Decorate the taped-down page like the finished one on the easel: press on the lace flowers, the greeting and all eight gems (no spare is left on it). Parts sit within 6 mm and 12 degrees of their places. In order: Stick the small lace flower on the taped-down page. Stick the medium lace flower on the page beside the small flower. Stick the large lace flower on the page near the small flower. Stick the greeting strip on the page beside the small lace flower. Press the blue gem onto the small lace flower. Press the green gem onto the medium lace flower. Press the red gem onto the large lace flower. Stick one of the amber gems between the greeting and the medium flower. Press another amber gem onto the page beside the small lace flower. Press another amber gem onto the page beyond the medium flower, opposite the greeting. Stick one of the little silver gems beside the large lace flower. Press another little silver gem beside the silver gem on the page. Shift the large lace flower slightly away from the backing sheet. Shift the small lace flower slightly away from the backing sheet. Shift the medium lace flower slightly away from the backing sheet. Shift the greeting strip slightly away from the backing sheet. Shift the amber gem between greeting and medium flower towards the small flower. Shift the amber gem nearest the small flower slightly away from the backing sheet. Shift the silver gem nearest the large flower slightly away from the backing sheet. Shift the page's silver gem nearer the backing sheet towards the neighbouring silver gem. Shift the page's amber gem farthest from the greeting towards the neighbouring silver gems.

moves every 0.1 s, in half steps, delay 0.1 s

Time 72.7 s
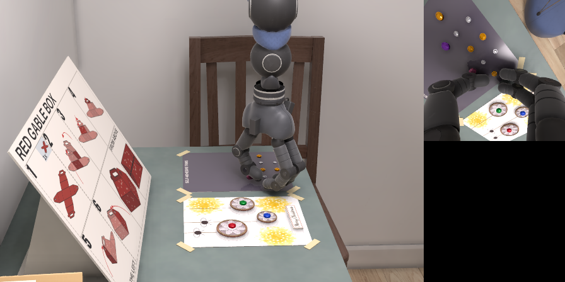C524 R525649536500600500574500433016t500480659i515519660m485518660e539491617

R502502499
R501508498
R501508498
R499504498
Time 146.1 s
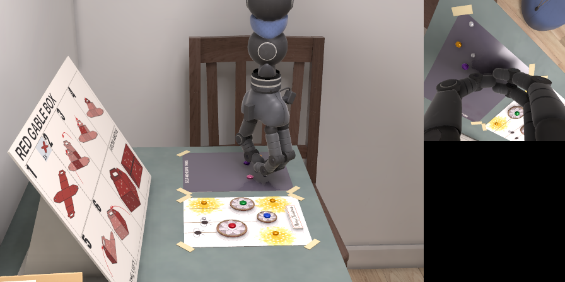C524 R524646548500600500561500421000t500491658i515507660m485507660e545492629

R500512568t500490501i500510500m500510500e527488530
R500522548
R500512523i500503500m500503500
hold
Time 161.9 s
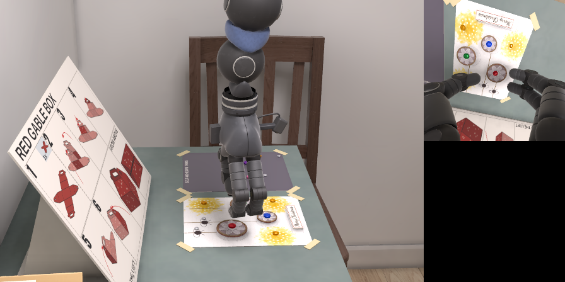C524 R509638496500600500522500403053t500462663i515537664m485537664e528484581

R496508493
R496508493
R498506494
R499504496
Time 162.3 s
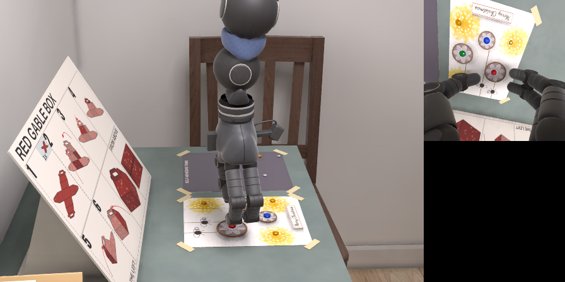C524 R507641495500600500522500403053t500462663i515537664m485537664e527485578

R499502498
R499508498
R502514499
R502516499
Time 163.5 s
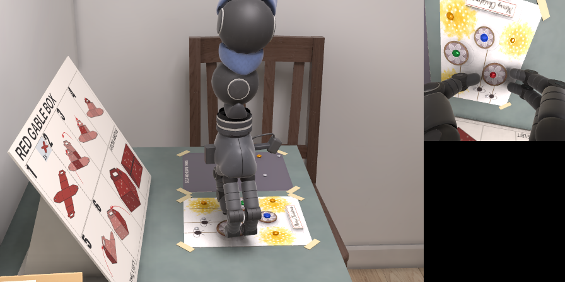C524 R507647494500600500522500403053t500462663i515537664m485537664e525489576

R502510499t500502497i500497496m500497496
R504506501t500501500i500499500m500498500
R504506501t500503500i500497500m500497500
Rt500501499i500501500m500500499
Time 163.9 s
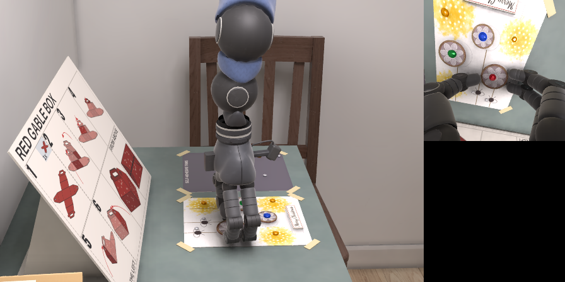C524 R507650494500600500522500403050t500463661i515535662m485535662e524490574

R502504499t500501501i500498498m500498498
Rt500501501i500498499
Rm500498500
R502498499t500502499i500498498m500498498
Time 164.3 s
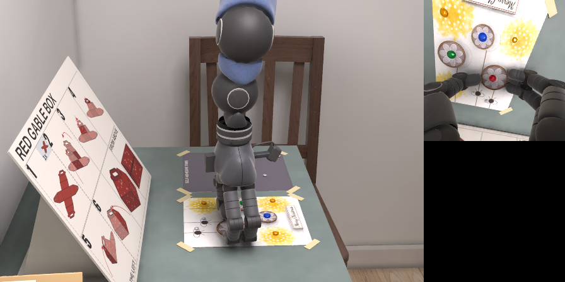C524 R507650494500600500522500402048t500464660i515534661m485534661e524490574

R502496499t500502499i500498498
R502492499t500503498i500498498m500498499
R502488499t500503497i500498499
R504486499m500498500
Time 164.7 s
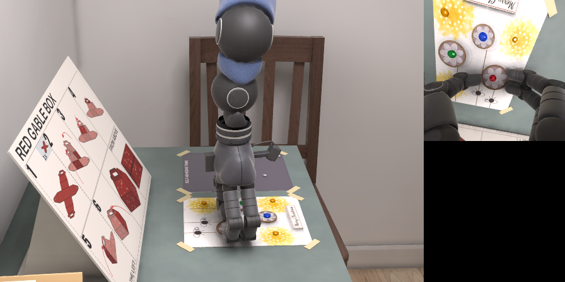C524 R507650494500600500522500403044t500465660i515532660m485532659e524490574

R504488499
R502494493t500502499
R501500487
R501500489
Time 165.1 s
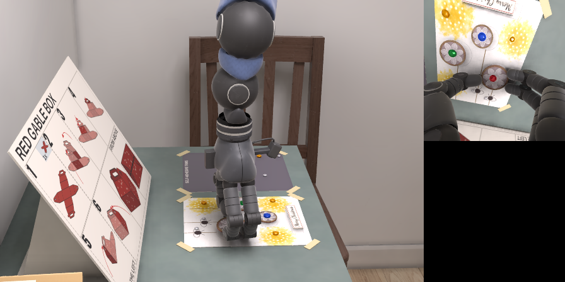C524 R507648493500600500522500403044t500465658i515532660m485532660e524489574

hold
hold
hold
hold
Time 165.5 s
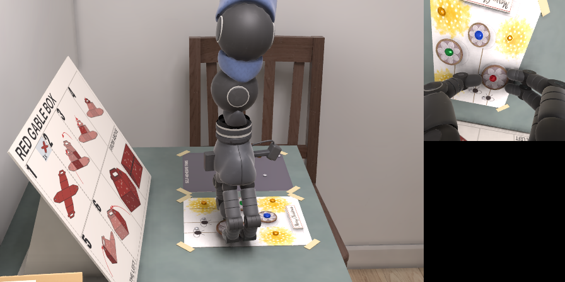C524 R507649492500600500522500403044t500465658i515532660m485532660e524489573

R502502499
R500508500
R500510500
R500508500
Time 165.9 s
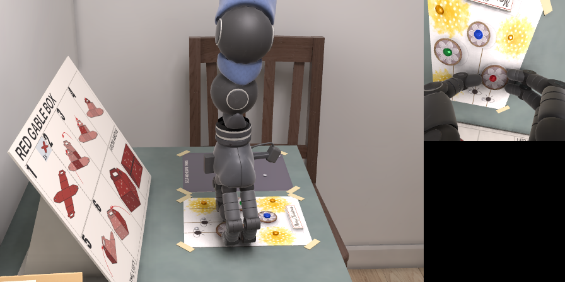C524 R506650492500600500522500403044t500465658i515532660m485532660e524490572

R502502499t500502500m500498499
R502498499t500501500
Ri500499500m500499500
Rt500499501i500501500m500501500
Rt500499502i500502500m500502500
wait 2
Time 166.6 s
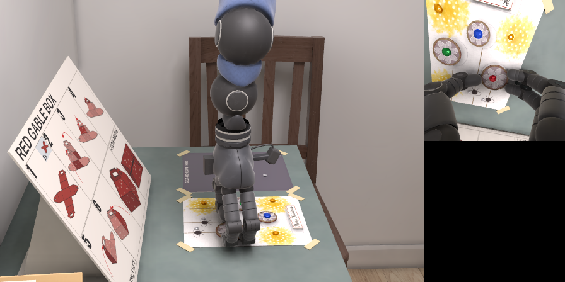C524 R506650492500600500522500403046t500464659i515532659m485533659e524490572

hold
R502494499t500498503i500503503m500502502
R502492499i500504504
R502492499t500498502
R504490499t500498500i500501501
R504482499t500500498
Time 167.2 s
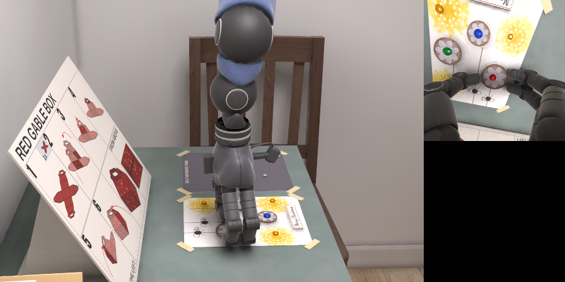C524 R506650492500600500522500403050t500463662i515536662m485535661e524490572

R503476497t500504497i500496497m500496499
R505482486t500506497i500495498m500495499
R510494475
R509500473i500496499m500496499
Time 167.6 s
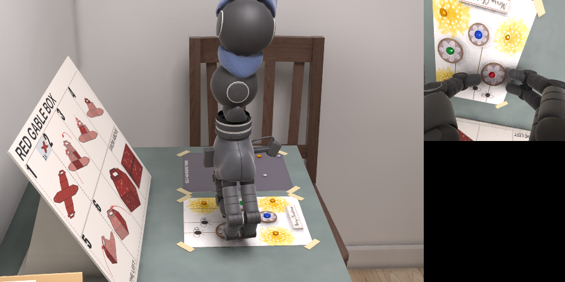C524 R507646491500600500522500403045t500465659i515533660m485533660e524488572

R506500478i500497500m500498500
R505496488t500503500i500499500m500499500
R505498497t500502500i500499500
R502506501
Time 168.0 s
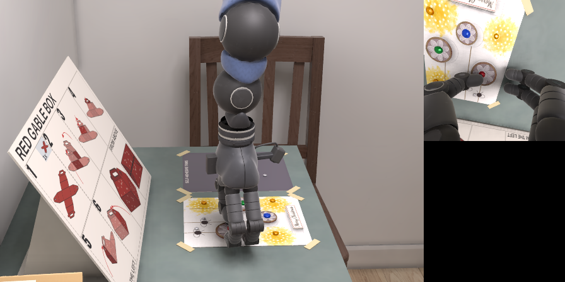C524 R508647486500600500522500403039t500468658i515530660m485529660e524488568

R502514501
R502510499
hold
Rt500500502
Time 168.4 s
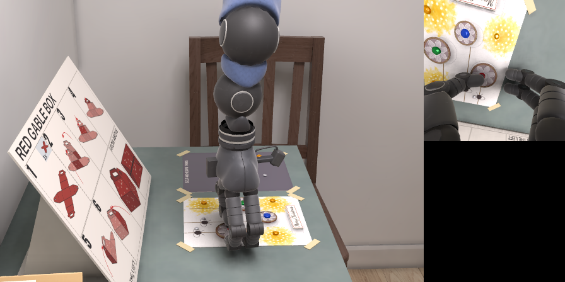C524 R508649487500600500522500402037t500470657i515529660m485529660e523489567

hold
hold
R504492499t500500502
R507482502e501504518
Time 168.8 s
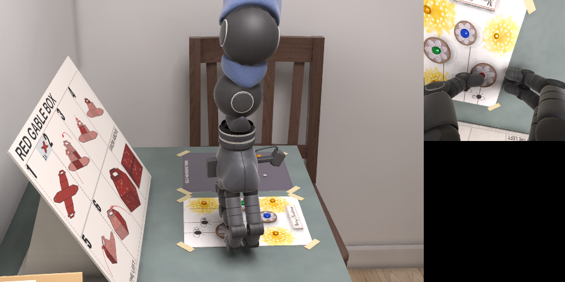C524 R508648487500600500522500402037t500469658i515529660m485529660e523489566

R523478523
R541478547
R559486565t500500499
R567496571
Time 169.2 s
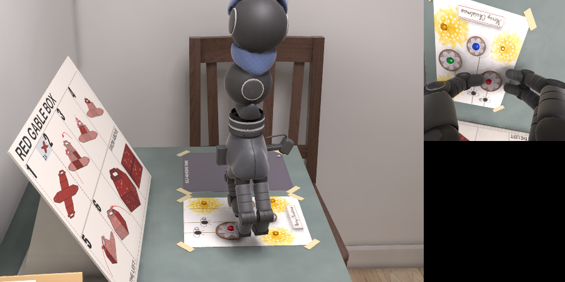C524 R513645493500600500522500403037t500469659i515529660m485529660e525488574

R555506560
R537508538
R519506518
hold
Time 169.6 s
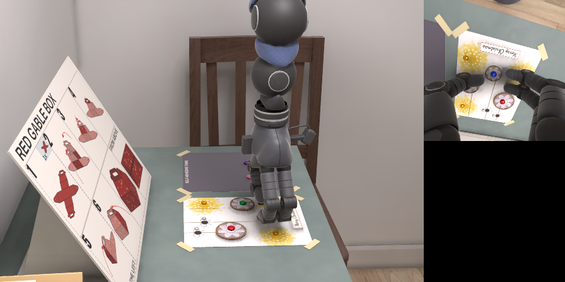C524 R523647504500600500522500403037t500469659i515529660m485529660e527489587

hold
hold
R502504499
R502514499
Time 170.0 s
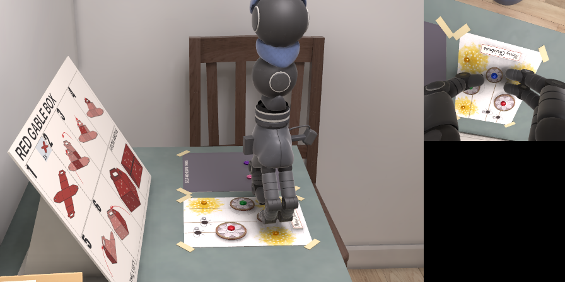C524 R524647504500600500522500403037t500469658i515529660m485529660e527489587

R502516499
R502512499
R502506501
R502502501
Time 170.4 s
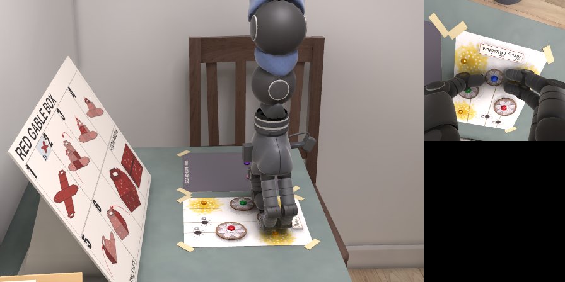C524 R524650504500600500522500403037t500469658i515529660m485529660e526491585

hold
hold
Rt500505500i500495500m500495500
hold
Ri500495500m500495500
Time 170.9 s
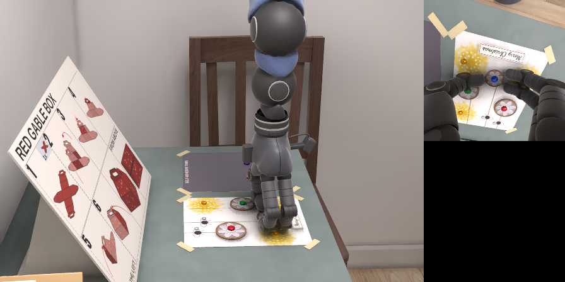C524 R523651504500600500522500403033t500472658i515527660m485527660e526491585

Rt500498500i500495500m500495500
Ri500495500m500495500
Ri500499500m500495500
Ri500501500m500499500
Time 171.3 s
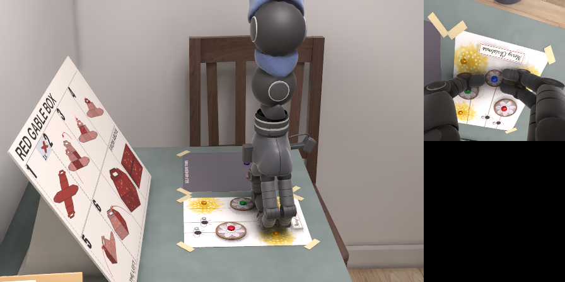C524 R524651504500600500522500403028t500471659i515522660m485522660e526491585

Rt500503499i500498499m500499499
Rt500504499i500497499m500499499
Rt500504499
Rt500504499i500496499m500497499
hold
R502498499
R502496499
R502492499
R502488499
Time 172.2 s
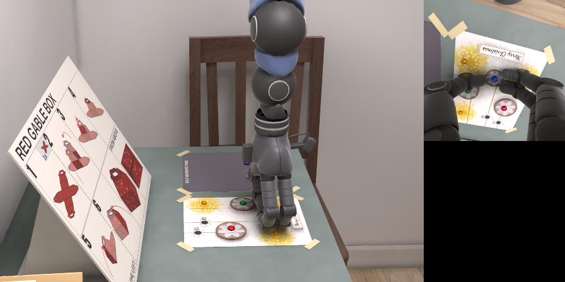C524 R524650504500600500522500403025t500473658i515521660m485521660e526491585

R502486499
R504486499
R503492495
R502498485
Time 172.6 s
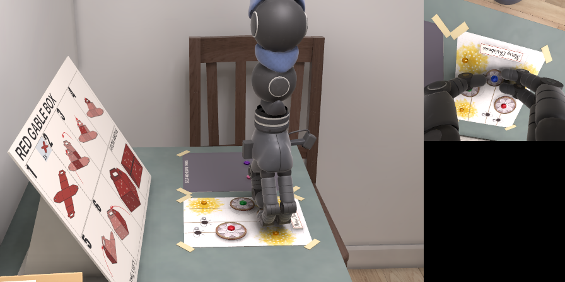C524 R524648504500600500522500403025t500474658i515521660m485521660e527490586

R502500483
hold
hold
hold
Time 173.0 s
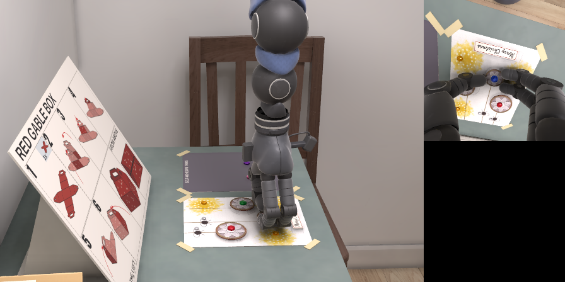C524 R523649501500600500522500403025t500474658i515521660m485521660e526490583

hold
R502502501
R500508500
R500510500
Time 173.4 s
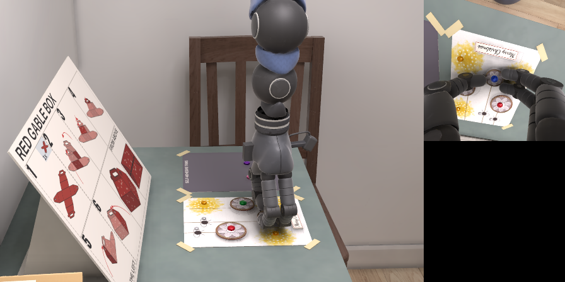C524 R523649502500600500522500403025t500474658i515521660m485521660e526490583

R502510499
R504504501
R502500501t500502500i500498500m500499500
Rt500501500i500499500
Rt500499500i500501500m500501500
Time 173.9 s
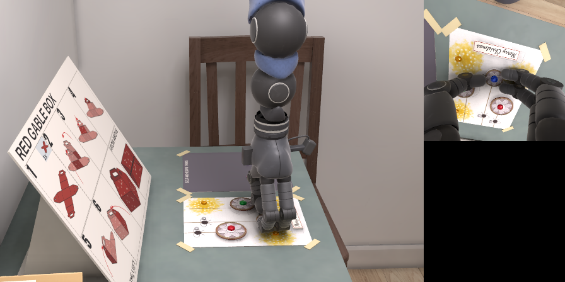C524 R523650502500600500522500403025t500473658i515521660m485521660e525491583

Rt500498500i500502500m500502500
Rt500496500i500504500m500504500
Rt500494501i500505500m500505500
Rt500497501i500507501m500508501
hold
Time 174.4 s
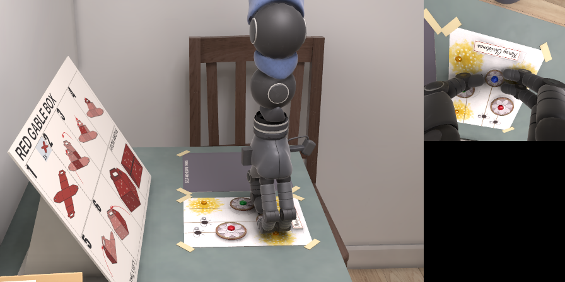C524 R523651502500600500522500403033t500469658i515525660m485524659e525491583

hold
Rt500501500m500501500
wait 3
R504492499
R504486499i500502500
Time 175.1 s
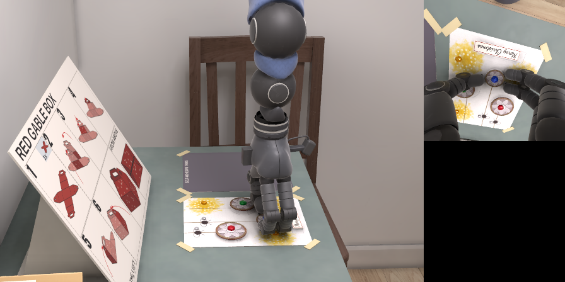C524 R523651502500600500522500403036t500470659i515529660m485529660e525491583

R502478499i500501500
R503476497i500499500
R506482484i500499500
R508492469
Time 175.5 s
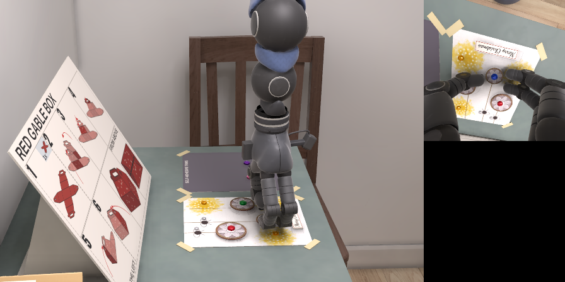C524 R523647502500600500522500403037t500470659i515530660m485529660e526489584

R508498467
R505498474
R505496486
R503498497
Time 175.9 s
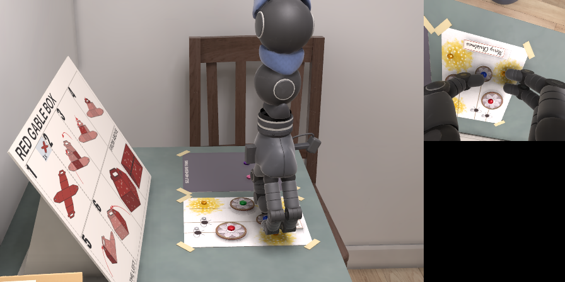C524 R524647495500600500522500403036t500470659i515529660m485529660e525488577

R502506499
R502514499
R502512499
hold
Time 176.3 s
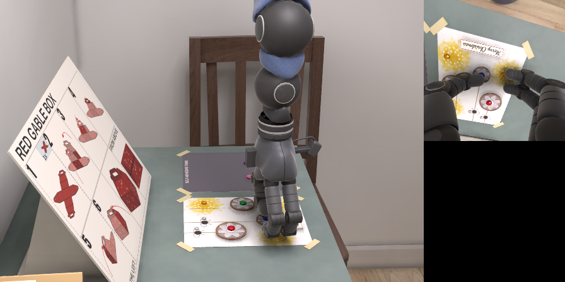C524 R524649495500600500522500403036t500470658i515529660m485529660e525489576

hold
R502492499t500499502
R502482499t500494502i500505500m500505500
R501480504498492501500
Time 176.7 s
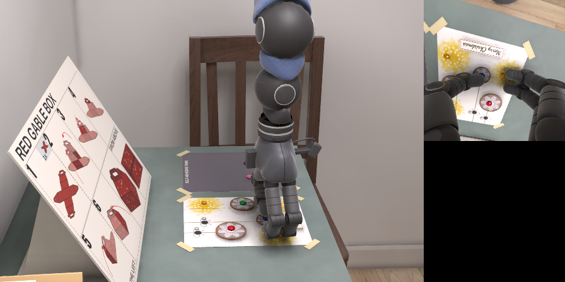C524 R524648495500600500522500403036t500470658i515529660m485529660e525489575

R498484509500482500500t500496500i500504500
R495490514500474500500
R491492515500468500500
R492492517500464500500
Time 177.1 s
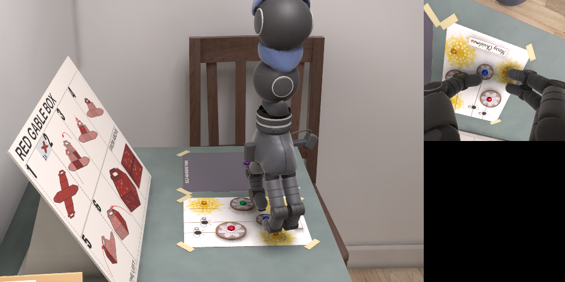C524 R523646497500600500533500406046t500465659i515534660m485534660e526487578

R493494519500464500500
R493494519500464500500
R492494517500466500500
R492494517500466500500
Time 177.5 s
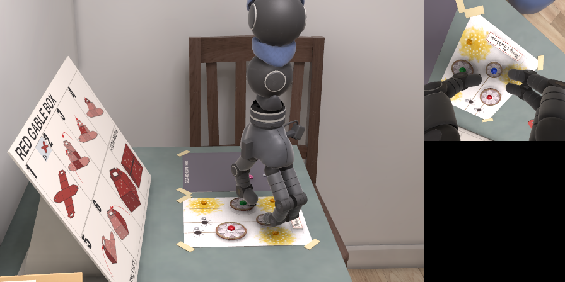C524 R521645501500600500557500418046t500465659i515534660m485534660e528485582

R493496519500464500500e502504516
R493496519501464502500e502504516
R493496519501466502500
R492496517500466500500
